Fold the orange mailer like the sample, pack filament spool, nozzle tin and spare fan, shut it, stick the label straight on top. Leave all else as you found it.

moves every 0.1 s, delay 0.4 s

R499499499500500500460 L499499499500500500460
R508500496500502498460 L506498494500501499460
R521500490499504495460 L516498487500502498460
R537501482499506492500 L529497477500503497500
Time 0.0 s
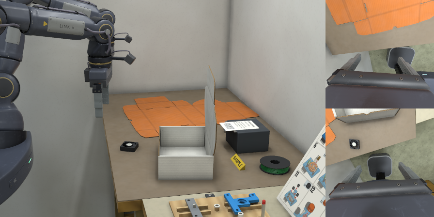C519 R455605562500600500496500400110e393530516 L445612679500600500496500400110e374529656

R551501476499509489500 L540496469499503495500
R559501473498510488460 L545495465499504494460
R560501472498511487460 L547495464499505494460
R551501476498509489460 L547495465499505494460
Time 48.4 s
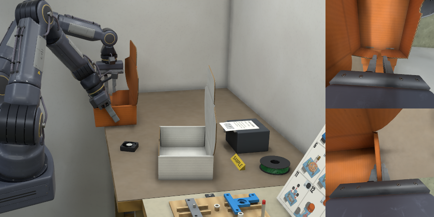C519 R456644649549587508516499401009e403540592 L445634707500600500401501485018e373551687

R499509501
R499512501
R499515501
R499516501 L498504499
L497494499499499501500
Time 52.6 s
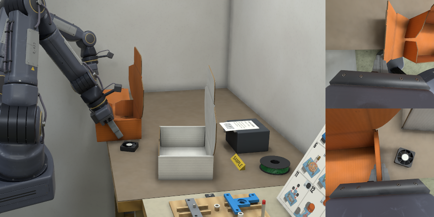C519 R462646614549587508517499401009e401531579 L432634698517596479513477404000e360542681

L507487454506500506520
L510493459503501503500
L511499475502500499540
L510503484500500497500
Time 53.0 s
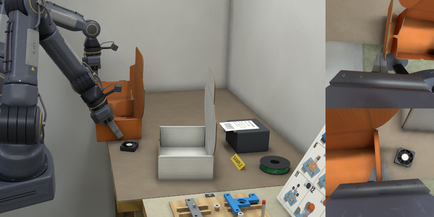C519 R462646613549587508516499401009e401531579 L433622682504600496517496402000e360533669

L510507486500500496540
L510513490500500493533
L510518494501500491500
L508523499502500490500
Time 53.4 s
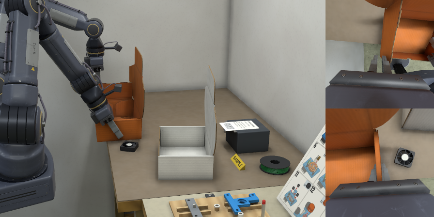C519 R462646614549587508517500401009e401531579 L437619669502600501517501401020e363532665

L508526501502500490500
L508529502502500489500e504505507
L508529504502500488500
L507528506502500488500
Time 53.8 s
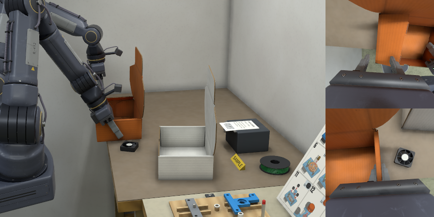C519 R462646614549587508517500401009e401531579 L442626666512599502517500401060e365532665

L506526508502499489500
L504516505502499493500
L501506502501500497500
hold
